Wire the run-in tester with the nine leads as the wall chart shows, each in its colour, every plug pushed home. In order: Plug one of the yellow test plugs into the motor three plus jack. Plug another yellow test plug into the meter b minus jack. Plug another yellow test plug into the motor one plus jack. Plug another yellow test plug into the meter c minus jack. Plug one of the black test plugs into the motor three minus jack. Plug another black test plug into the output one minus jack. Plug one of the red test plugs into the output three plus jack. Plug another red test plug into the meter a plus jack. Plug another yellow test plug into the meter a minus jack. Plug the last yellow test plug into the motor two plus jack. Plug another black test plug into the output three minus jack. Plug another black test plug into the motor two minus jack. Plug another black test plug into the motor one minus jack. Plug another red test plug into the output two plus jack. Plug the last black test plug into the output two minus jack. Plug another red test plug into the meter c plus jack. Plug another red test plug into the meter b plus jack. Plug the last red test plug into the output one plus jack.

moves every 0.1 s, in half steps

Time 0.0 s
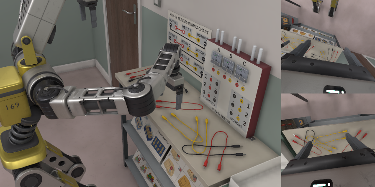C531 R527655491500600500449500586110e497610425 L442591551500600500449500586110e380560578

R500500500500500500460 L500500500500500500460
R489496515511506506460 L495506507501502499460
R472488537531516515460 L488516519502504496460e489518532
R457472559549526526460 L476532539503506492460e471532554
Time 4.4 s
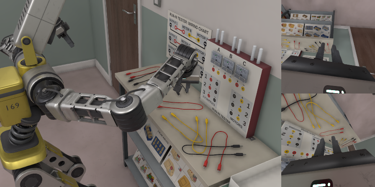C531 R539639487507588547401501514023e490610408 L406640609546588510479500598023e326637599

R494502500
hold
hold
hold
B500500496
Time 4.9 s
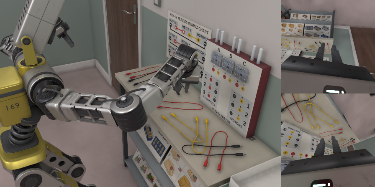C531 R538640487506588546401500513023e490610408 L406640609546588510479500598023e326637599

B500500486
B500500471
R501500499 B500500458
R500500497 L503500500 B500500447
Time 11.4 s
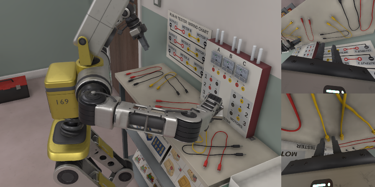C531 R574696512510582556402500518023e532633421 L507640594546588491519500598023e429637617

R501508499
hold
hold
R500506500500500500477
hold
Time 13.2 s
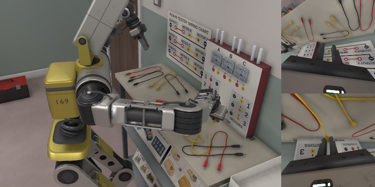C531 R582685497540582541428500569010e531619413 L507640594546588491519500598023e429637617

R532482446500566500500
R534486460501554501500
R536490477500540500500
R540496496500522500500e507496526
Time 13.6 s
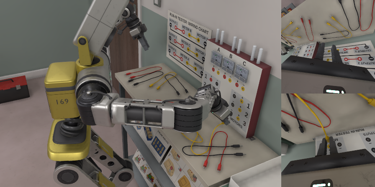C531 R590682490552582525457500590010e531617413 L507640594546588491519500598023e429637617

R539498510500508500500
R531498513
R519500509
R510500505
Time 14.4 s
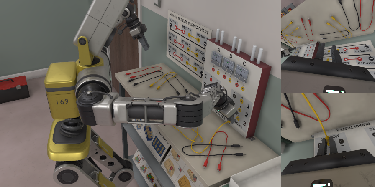C531 R596682492552582524458500591010e532618419 L507640594546588491519500598023e429637617

R507498502
R513498505
R514498506
R514500506
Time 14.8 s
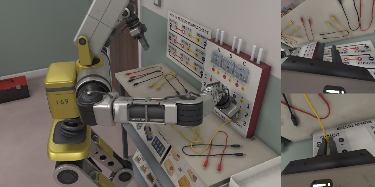C531 R598681493552582524458500591010e533618420 L507640594546588491519500598023e429637617

R510500505
hold
hold
R514500506502500496500
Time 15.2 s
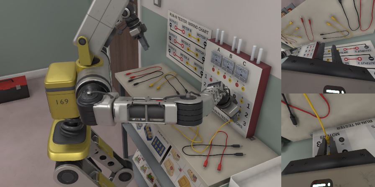C531 R599681494552582524459500591010e533619421 L507640594546588491519500598023e429637617

R522498509503500494500
R522498509503500494500
R524498511
R519498509
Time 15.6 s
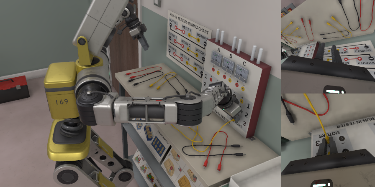C531 R601682495553582524459500591010e533620423 L507639594546588491519500598023e429637617

R518498508503500494500
hold
hold
R517498506503500494513
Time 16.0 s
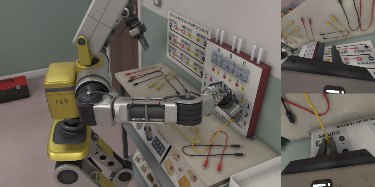C531 R601681495553581524459500591013e533620423 L507639594546588491519500598023e429637617

R514498506502500496500
R508502500500500497500
R504502499501500499500
R497498494500500500500
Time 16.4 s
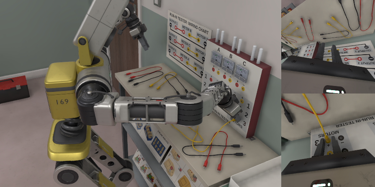C531 R601681495553581524459500591023e533620423 L507640594546588491519500598023e429637617

R488494490
R472486488e494482476
R462482483e491474470
R450484484499496501500
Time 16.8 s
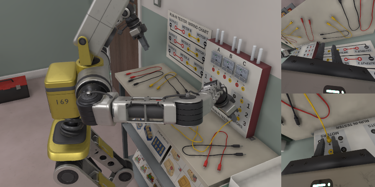C531 R595678492553581524459500591023e532616418 L507640594546588491519500598023e429637617

R441488489499488501500
R437496506500472500500
R434508526501456501500
R435516541500444503500
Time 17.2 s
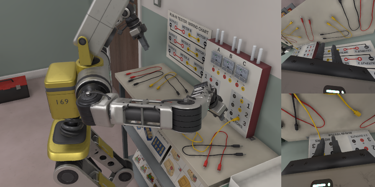C531 R580678494545581537437500578023e529615410 L507640594546588491519500598023e429637617

R436518551499436501500e499504496
R437518556500432500500
R437518556500432500500
R440518553500436500500
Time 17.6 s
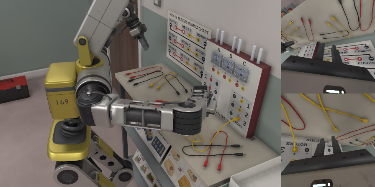C531 R566682506521582553407500537023e530618411 L507640594546588491519500598023e429637617

R444516549500440500500
R458512537500454500500
R474508522500470500500
R488504511500486500500
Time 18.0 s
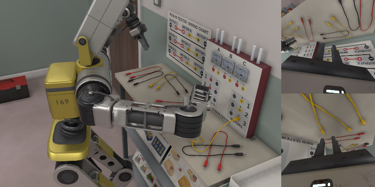C531 R558685513504582557400500508023e532624415 L507640594546588491519500598023e429637617

R496502504
hold
hold
hold
R507510502
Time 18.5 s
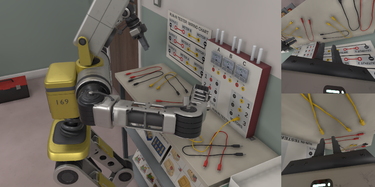C531 R558685513504582557400500507023e532624415 L507640594546588491519500598023e429637617

R513522505
R517532509500502500500e504512516
R521536511
R518534508500502500500
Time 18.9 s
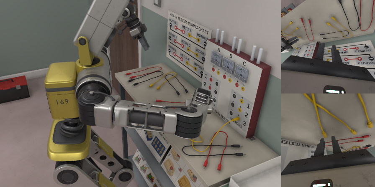C531 R561691515505582557400500508023e533628419 L507640594546588491519500598023e429637617

R514528506
R508520503
R503516500
R500508500
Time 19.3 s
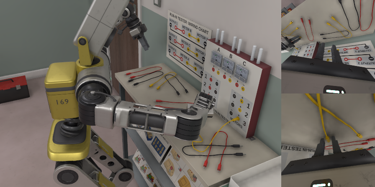C531 R563696516505582557400500509023e533631421 L507640594546588491519500598023e429637617

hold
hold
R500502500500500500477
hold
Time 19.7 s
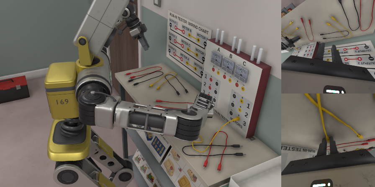C531 R563696516505582557400500509010e533631421 L507640594546588491519500598023e429637617

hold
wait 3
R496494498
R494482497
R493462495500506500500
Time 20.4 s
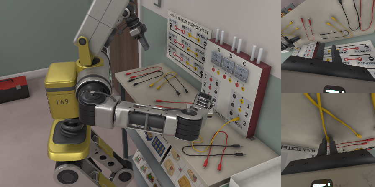C531 R563695515505582557400500509010e533630420 L507640594546588491519500598023e429637617

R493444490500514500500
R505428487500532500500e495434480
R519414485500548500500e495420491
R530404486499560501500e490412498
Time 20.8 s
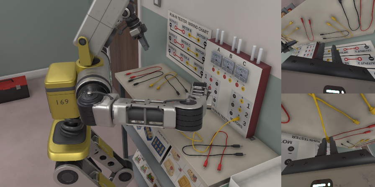C531 R564679513518582555405500532010e532617416 L507640594546588491519500598023e429637617

R539400483499568501500
R542398486500572500500
R542400486500572500500
R543408488500564500500
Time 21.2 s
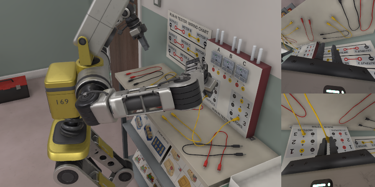C531 R573657509543582537434500575010e529600421 L507640594546588491519500598023e429637617

R543424493500552500500e488452543
R544452503500534500500
R545476513500518500500
R542492516
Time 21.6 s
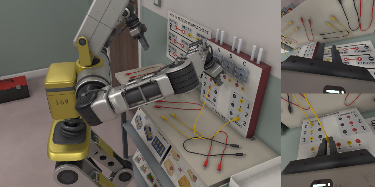C531 R582645510552582524458500591010e528594430 L507640594546588491519500598023e429637617

R536498516
R531500513
R522500509
R514500506
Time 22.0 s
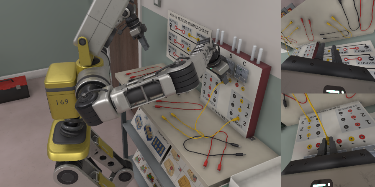C531 R589645513552582524458500591010e529597435 L507640594546588491519500598023e429637617

R511500506
R508500503
hold
hold
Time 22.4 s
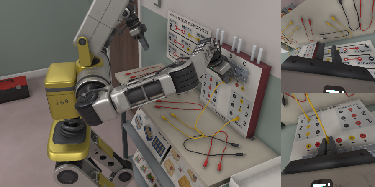C531 R590645513552582523458500591010e529597436 L507640594546588491519500598023e429637617

R513500505503500497500
R522500509503500494500
R526500511
R526500511503500494500
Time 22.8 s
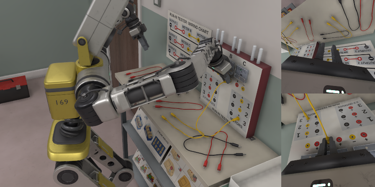C531 R591645514552582524458500591010e530598437 L507639594546588491519500598023e429637617

R524498508505500493500
hold
hold
hold
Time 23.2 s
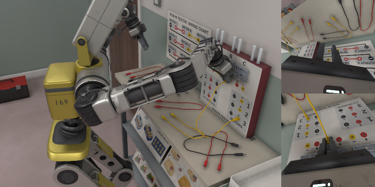C531 R591645514552582524458500591010e530599438 L507639594546588491519500598023e429637617

hold
hold
hold
hold
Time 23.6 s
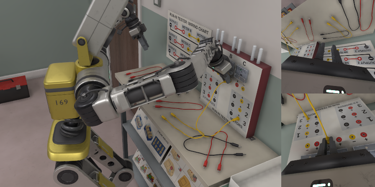C531 R591645514552582524458500591010e530599438 L507639594546588491519500598023e429637617

hold
hold
R522500507503500492513
R520500506
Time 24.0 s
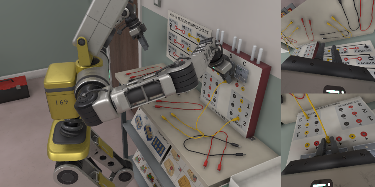C531 R593644514553581524459500591023e530599438 L507640594546588491519500598023e429637617

R511502503501500499500
R497504500e499494496
R487500495499500501500e496488490
R478494491e495488483
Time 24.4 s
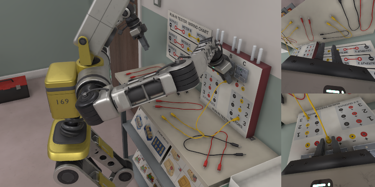C531 R591644514552582523459501591023e530597437 L507640594546588491519500598023e429637617

R465484486e491480473
R455480481501498501500e489476464
R440488479501490501500e488480451
R429498482500480500500e487486444
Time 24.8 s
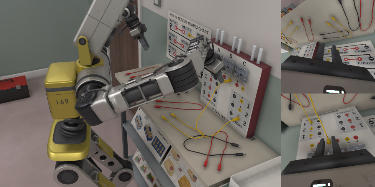C531 R579641510551582527454500589023e527593429 L507640594546588491519500598023e429637617

R420516490499462501500
R412532499499446501500
R408542503500436500500
R406546508500430500500e501540448
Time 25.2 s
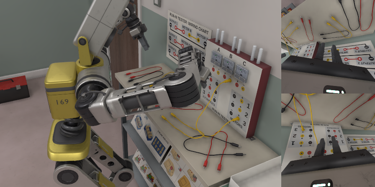C531 R560648509536582544422501562023e526596415 L507640594546588491519500598023e429637617

R408548509501428501500e502540460
R408548509501426501500
R408548509500428500500
R412550511500430500500
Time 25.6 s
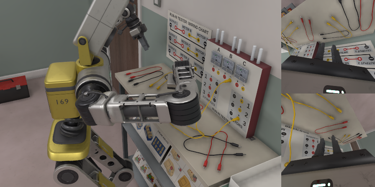C531 R540659511508582557401501512023e527606408 L507640594546588491519500598023e429637617

R424562515499430501500
R440574520499430501500
R458586525501434501500e521570540
R472590529503442500500e518564549
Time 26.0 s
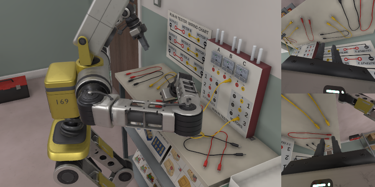C531 R528676515478582553407499462023e531620414 L507640594546588491519500598023e429637617

R484574523500458500500e512556546
R491548514499472499500e506540530
R497522506501486499500e502516514
hold
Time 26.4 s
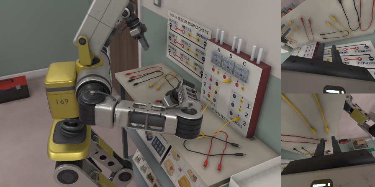C531 R526685518469582549416500446023e533629421 L507640594546588491519500598023e429637617

hold
hold
hold
R499510501
R499522501
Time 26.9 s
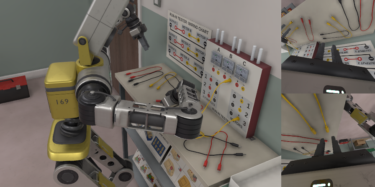C531 R526686518469582549416500446023e533629421 L507640594546588491519500598023e429637617

R499532501499502499500
R497538503
R497536503
R500528500
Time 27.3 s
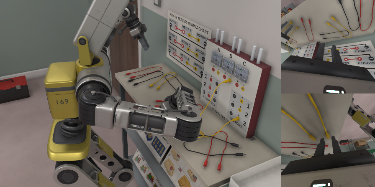C531 R525693519470582548415500447023e533633422 L507640594546588491519500598023e429637617

R500520500
R500514500
hold
R500502500
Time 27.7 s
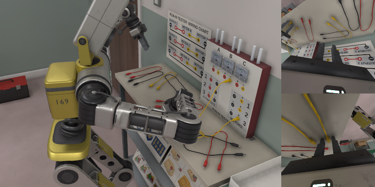C531 R525697519470582549415500447023e532635422 L507640594546588491519500598023e429637617

R500502500500500500477
hold
hold
hold
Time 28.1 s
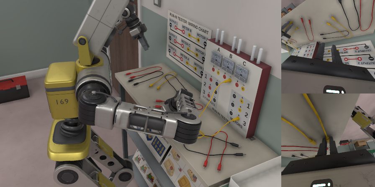C531 R525696519470582549415500447010e532635422 L507640594546588491519500598023e429637617

hold
hold
hold
hold
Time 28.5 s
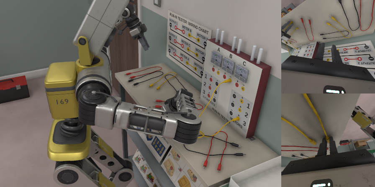C531 R525696519470582549415500447010e532635422 L507640594546588491519500598023e429637617

R500494500
R500482497499502501500
R502460490500510500500e501468483
R504442480500518500500
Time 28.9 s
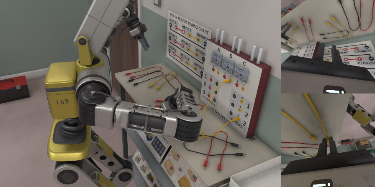C531 R525690517473582550413500451010e532632420 L507640594546588491519500598023e429637617

R504428461500536500500
R507420439500552500500
R507416428501562501500
R510416425500566503500e451430415
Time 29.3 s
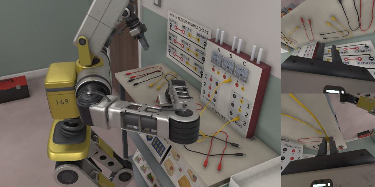C531 R527672504495582557400500491010e527618403 L507640594546588491519500598023e429637617

R517422427499568501500
R528430430499570501500
R555446441500570500500
R582462454500570500500
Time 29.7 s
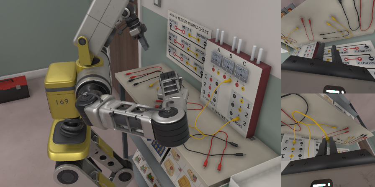C531 R537658489524582552409500542010e517608390 L507640594546588491519500598023e429637617

R599476463499570501500e498478504
R609484467499568501500e511480520
R612488470500566500500e517482530
R611492476499562499500e524486538
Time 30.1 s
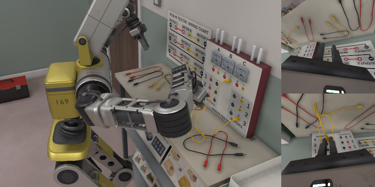C531 R560655483546582534442500581010e518604393 L507640594546588491519500598023e429637617

R608502493499546499500e532494552
R606512511500530500500e537504561
R598520526500516500500e537514561
R586522535e534518561
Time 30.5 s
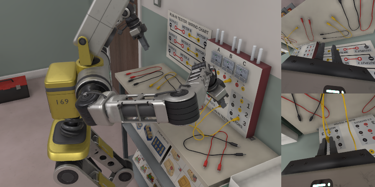C531 R583657486552582523459500591010e525604405 L507640594546588491519500598023e429637617

R571518532e526518552
R557510526e519514545
R546504523e513510534
R536502518
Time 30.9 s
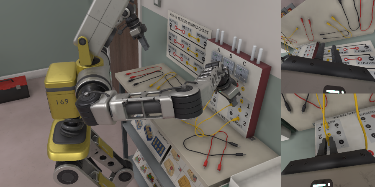C531 R595659492552582523459500591010e530607416 L507640594546588491519500598023e429637617

R528500512
R521500511
R514500506
R510500505
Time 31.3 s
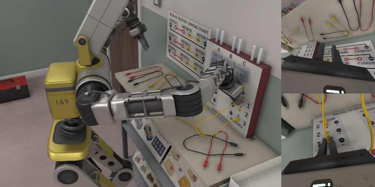C531 R598659493552582523459500591010e531608420 L507640594546588491519500598023e429637617

hold
hold
hold
R511498506502500496500
